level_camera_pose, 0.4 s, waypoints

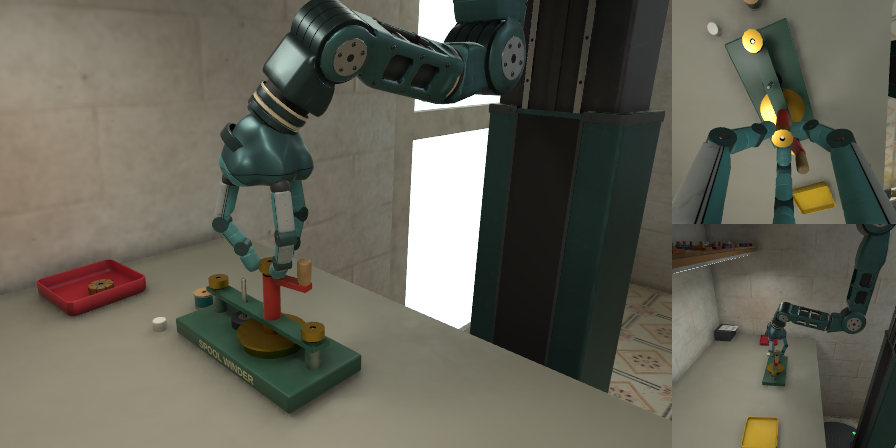R -73 211 525, 1 100 0, 100 -1 -7, 22, tips 0 -20 152, 15 9 152, -17 10 152. Base. Camera 340, 0 31 95, 100 0 0
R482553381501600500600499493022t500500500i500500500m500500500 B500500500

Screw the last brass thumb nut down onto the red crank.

R481553381500600500550500413005t500509497i491495495m512493495
